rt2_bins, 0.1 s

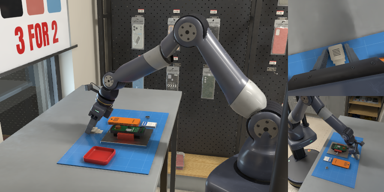R 633 263 20, 37 27 -89, 58 -81 0, 50. Camera -278 862 518, 68 -66 -32, -70 -72 0

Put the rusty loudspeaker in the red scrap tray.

0 126 128 134 128 128 128 139
